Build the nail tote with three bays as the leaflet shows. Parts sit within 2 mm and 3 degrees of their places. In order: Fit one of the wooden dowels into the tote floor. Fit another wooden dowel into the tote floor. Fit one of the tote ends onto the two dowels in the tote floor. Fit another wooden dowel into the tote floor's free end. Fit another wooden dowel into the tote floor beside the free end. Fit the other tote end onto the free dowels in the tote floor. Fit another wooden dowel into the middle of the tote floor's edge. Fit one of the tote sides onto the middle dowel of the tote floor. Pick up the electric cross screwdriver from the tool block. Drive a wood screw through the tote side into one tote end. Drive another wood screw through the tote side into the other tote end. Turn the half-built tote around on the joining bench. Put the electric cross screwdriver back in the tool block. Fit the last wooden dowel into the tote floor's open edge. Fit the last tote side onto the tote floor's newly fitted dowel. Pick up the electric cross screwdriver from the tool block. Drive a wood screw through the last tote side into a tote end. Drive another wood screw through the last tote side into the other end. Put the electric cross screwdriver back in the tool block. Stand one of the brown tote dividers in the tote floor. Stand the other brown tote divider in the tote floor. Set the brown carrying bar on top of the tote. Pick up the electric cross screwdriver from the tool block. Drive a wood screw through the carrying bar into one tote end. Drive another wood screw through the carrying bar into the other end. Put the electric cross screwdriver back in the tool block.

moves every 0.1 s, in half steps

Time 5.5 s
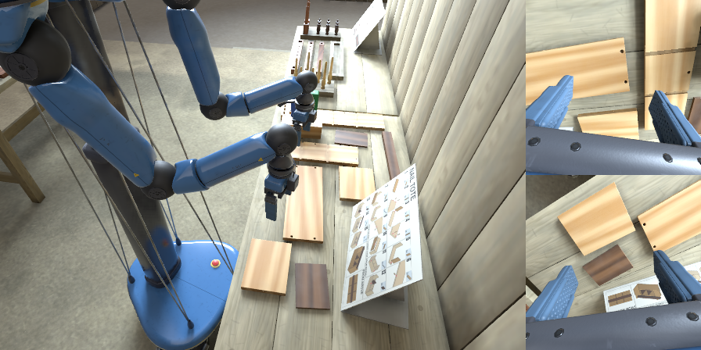C544 R509679408500600500545500589094e433646400 L535699511500600500545500589094e457652496

L500500500500500500460
R489506487499500494500 L500508490500498500460
R473518467499498485500 L503522476500492500460
R450528448499498479500 L503532462498488500500
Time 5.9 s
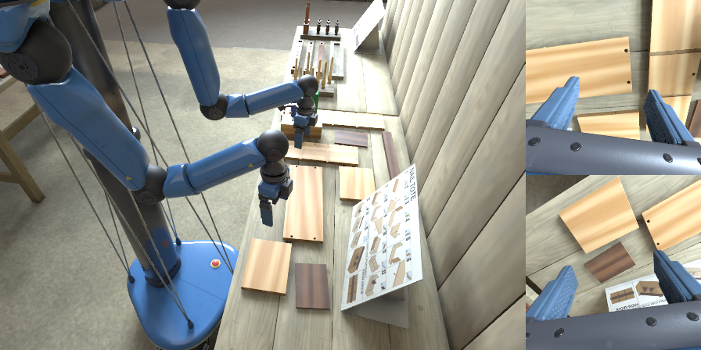C544 R505682403507600500544497590094e427648399 L536702507500600500542500591073e457652495

R431528435497498477500 L504536454498488498470
R417524432494498480500 L505538452498490498500
R412520435493500486500 L504538454496490499500
R409516440494502490500 L504538456496490501500
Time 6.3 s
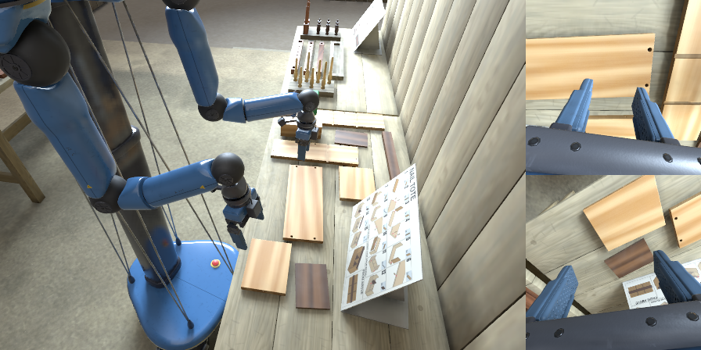C544 R486687388521598496543494590094e402653397 L537711497500600498534502594050e457653494

R406512444493502494500 L506540456496492501500
R404510445494502501500 L506544448498492502500
R402508443495502505500 L506548438500490502500
R407508438498502508500 L502554427502488502500
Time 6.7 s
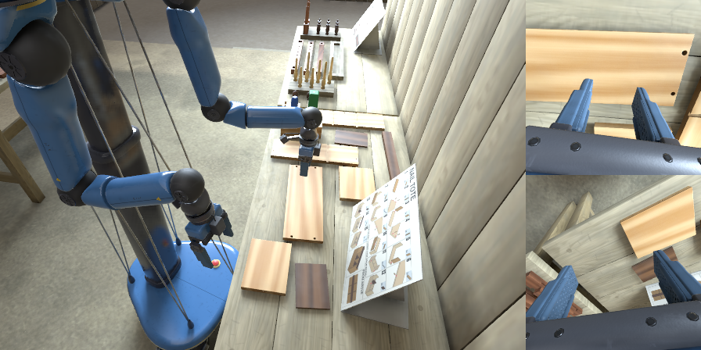C544 R465689376520598493544498590094e381652401 L538721484499600497527503596050e459652492

R415510433501502513500 L500560420504486501500
R427510440501502515500 L498554428504486499500
R443504454501500515500 L498538446503490497500
R462502471500500510500 L499522469500494498500
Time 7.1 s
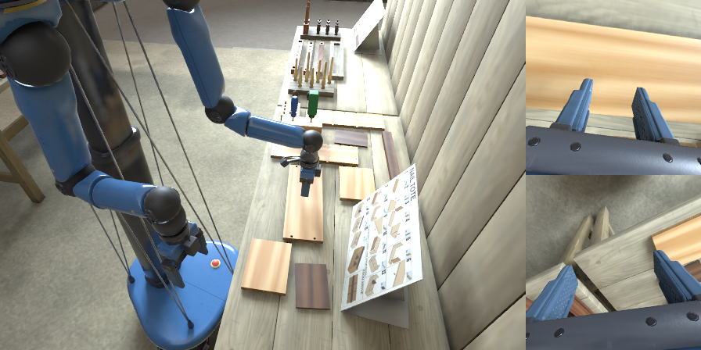C544 R451690364511599494545500590094e377650408 L537731470500600501518499598050e463651489

R484500488 L498508489
hold
hold
R500500500 L500504502
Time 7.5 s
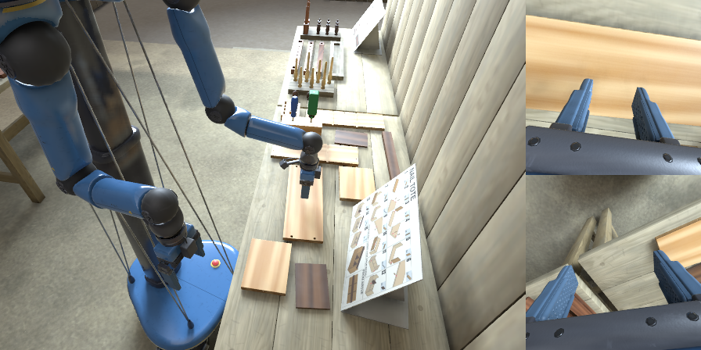C544 R449690364511599493545501589094e377650409 L537732470500600500518500598050e463651489

L500526500
L502548500498500498500
L500548500
L498538502
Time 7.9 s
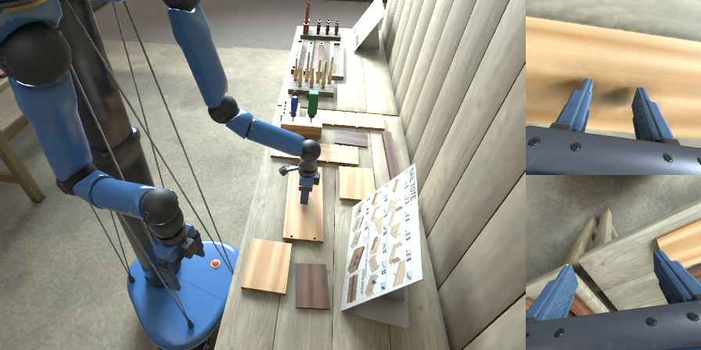C544 R450690364510599493545501589094e377650409 L537741470501600500518500598050e465651488

L496528501
L493522503
L493524503
L489526504
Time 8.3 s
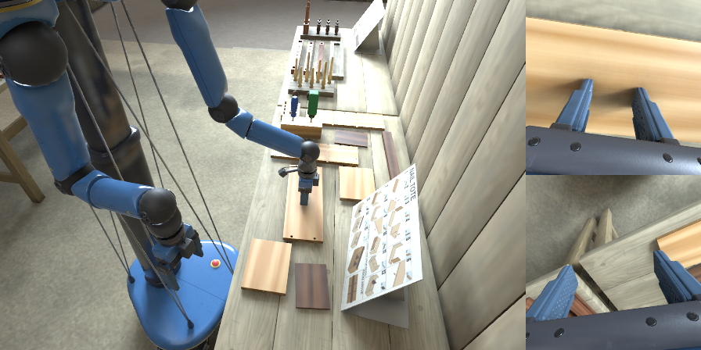C544 R449690364511599493545501589094e377650409 L537742470502600500518500598050e467650488

L472526506
L453526510
L440526513
L453526510
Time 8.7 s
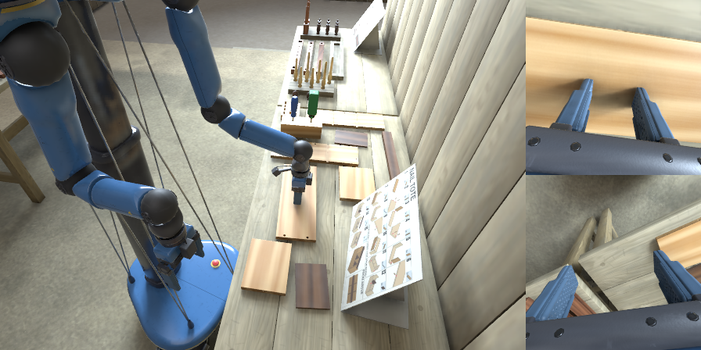C544 R449690364511599493545501589094e377650409 L530742471501600500518500598050e460652490

L468526507
hold
hold
hold
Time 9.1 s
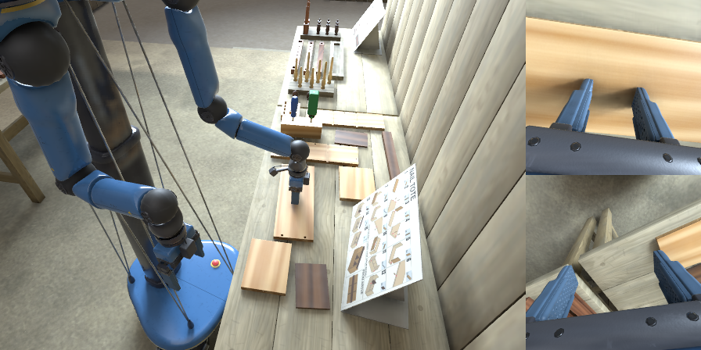C544 R449690364511599493545501589094e377650409 L529742471502600500518500598050e457652490

L489496504499500504470
L494468507
L518448520496498501500
L528446541493496505500
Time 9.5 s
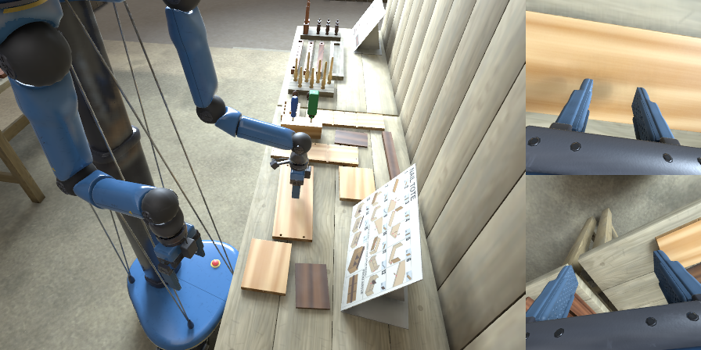C544 R450690364510599493545501589094e377651409 L530734475499600497517503599046e455653491

L543444563490496506500
L558442579491498504500
L564444588493498503500
L565448591496498499500
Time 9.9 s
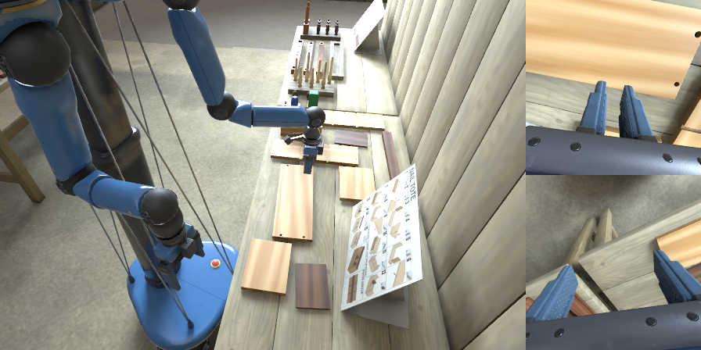C544 R449690364510599493545501589094e377650409 L543722492497600491514510598020e464651494

L563450594498500498500
L557450599
L551450602503502497500
L546450605
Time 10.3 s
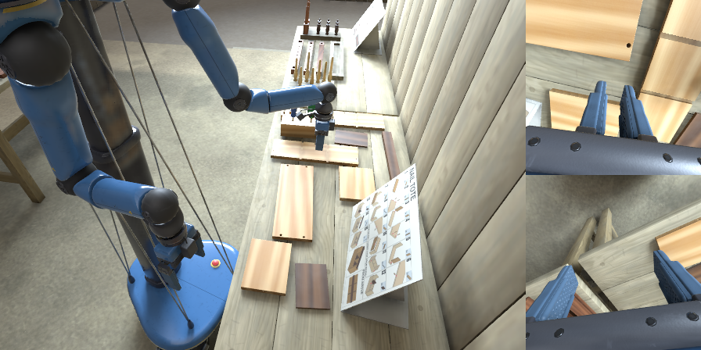C544 R450690364510599493545501589094e377650409 L555711514499600491516509598020e476647500

L539448607505502497500
L535448608509502498500
L526448611511502498500
L519446613510504500500
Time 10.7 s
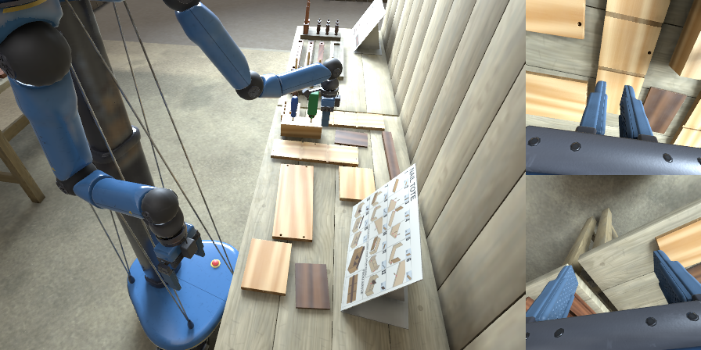C544 R450690364510599493545501589094e377650409 L562699539500600496517504598020e487642509

L511446613510504502500
L505444612512504503500
L497444614514504503500
L490446608514504503500
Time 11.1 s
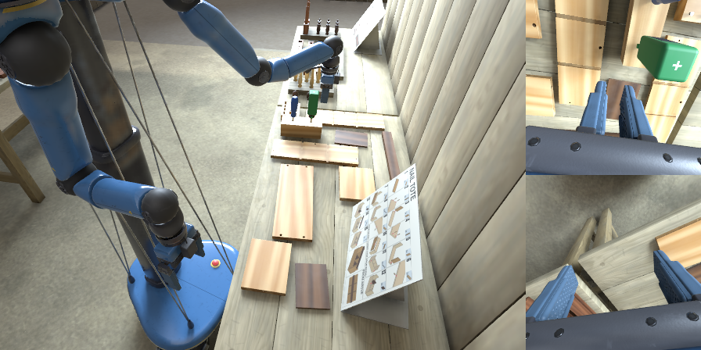C544 R450690364510599493545501589094e377650409 L562687564498600504521496598020e494635520

L485454591511504505500
L485466566509504506500
L492480535
L498492510
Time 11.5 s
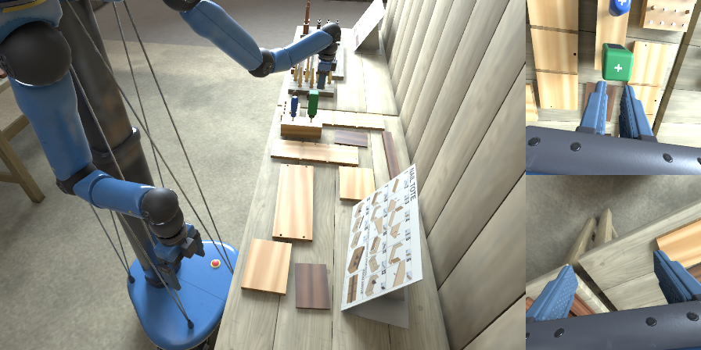C544 R449690364510599493545501589094e377650409 L560681576496599509523492597020e496630526

hold
hold
hold
hold
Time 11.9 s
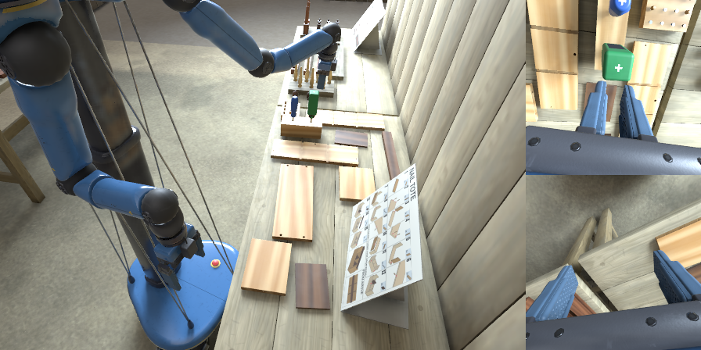C544 R450690364510599493545501589094e377650409 L560681576496599510523492597020e496630526

B497502504
B488506515
B478510528
B472513536
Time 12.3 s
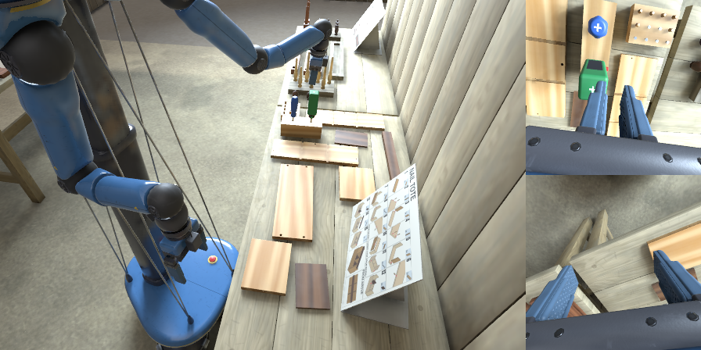C544 R451691371510599495540501592094e376650412 L549681589494599510517491598020e489630534

B474512534
B482509522
hold
hold
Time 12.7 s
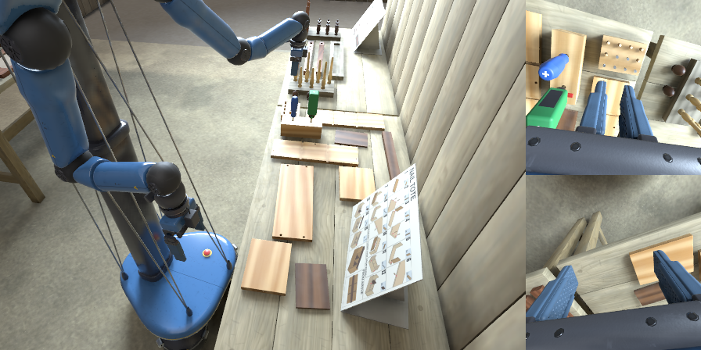C544 R449689383512599494534502594094e373650418 L534681606495600508512493599020e478630548

hold
hold
hold
hold
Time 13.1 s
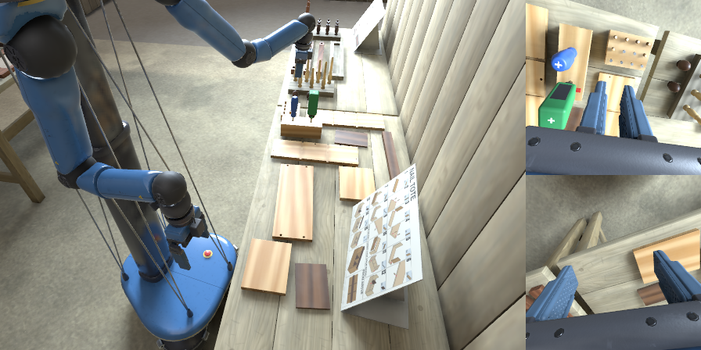C544 R451691379511599495535501594094e374650417 L538681601494599510512491599020e479630546

hold
hold
hold
hold
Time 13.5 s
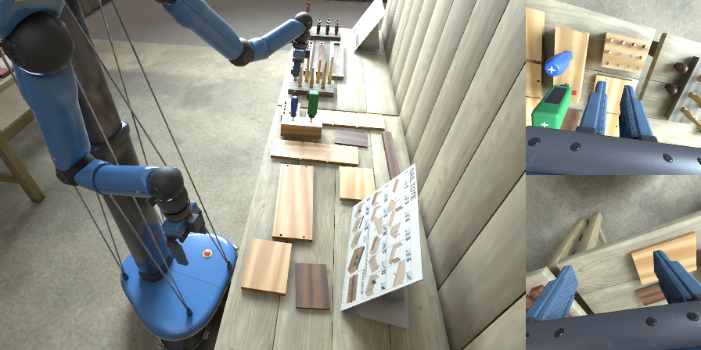C544 R450690381511599494535501594094e374650417 L536681603495599509512492599020e478630547

R503504497 L504500495
R499510502e500512500 L499510502e500512500
R497524503e500528500 L496526505e500528500
R497538503e500538500 L497540503e500540500
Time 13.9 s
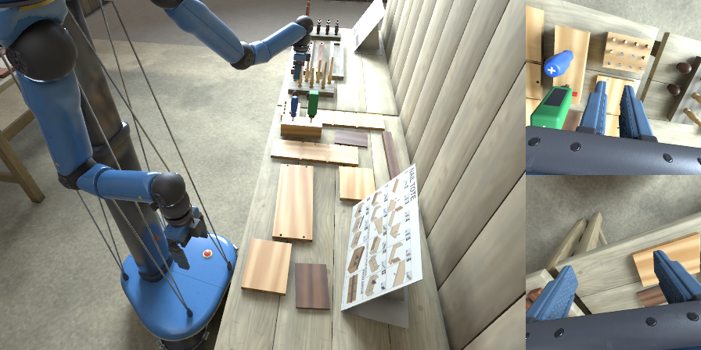C544 R450694380511599494535501594094e374653417 L537685603494599509512492599020e479633547

R500548500e497540501 L499550502e498542499
R501552498e497540501 L501552498e498542499
R501546498e500540500 L501544496e500542500
R501540498e500542500 L501538498e500542500
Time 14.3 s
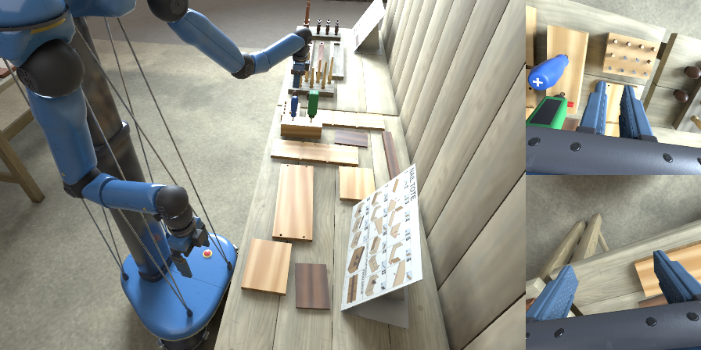C544 R451705380511599495535501594094e373662417 L537696603494599509512492599020e478642547

R500538500e500542500 L500538500e500542500
R497540501e500542500 L499540502e500542500
R499540502e500542500 L499542502e500542500
R500540500e500542500 L500540500e500542500
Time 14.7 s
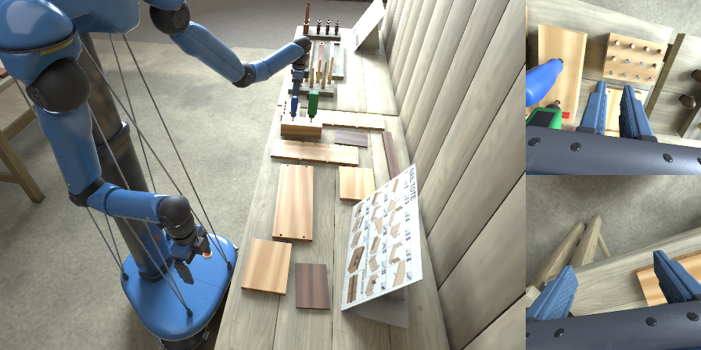C544 R450714380511599494535501594094e373671417 L537705603495599509512492599020e478651547

R501536498e503542499 L500536500e500542500
R500526500e503540499 L500524500e500540500
R500512500 L500510500
hold
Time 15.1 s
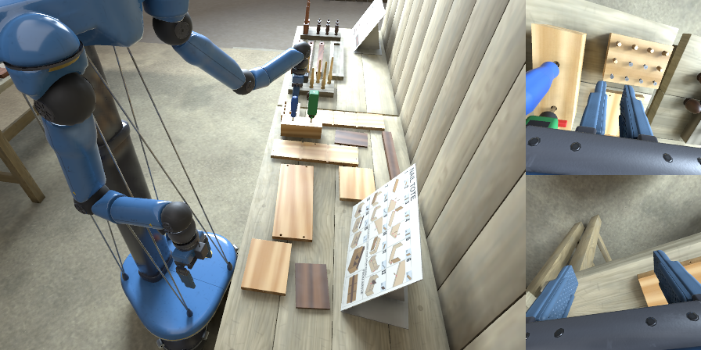C544 R451719380511599494535501594094e374679417 L537709603495599509512492599020e479659547

hold
L498502499
hold
L497504501
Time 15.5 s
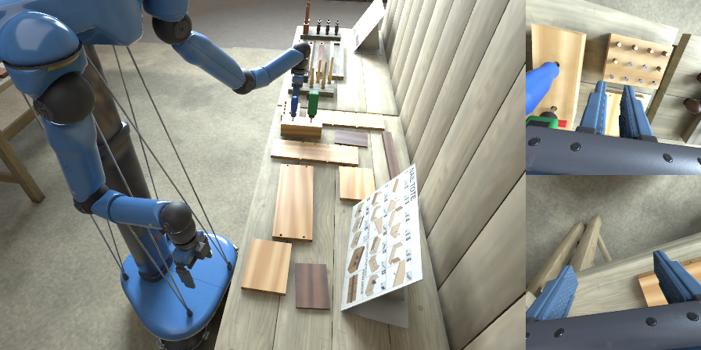C544 R451719380511599495535501594094e374679417 L537710603495599509512492599020e479659547

L494530511494500498500
L488560521487502495500
L486572516487502494500
L490570503491502490500
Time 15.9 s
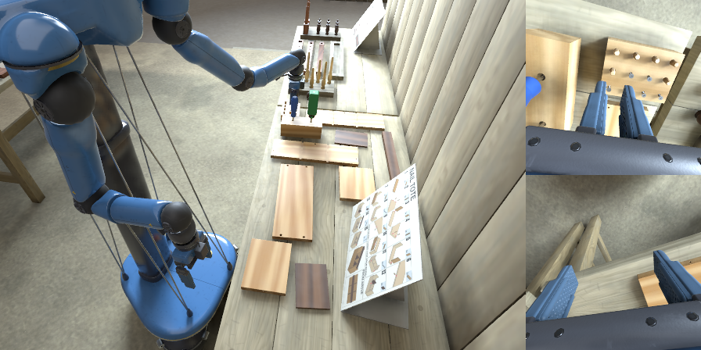C544 R451719380511599494535501594094e374679417 L534722606498600501513499599020e478657551

L495544496
L499514496
hold
hold
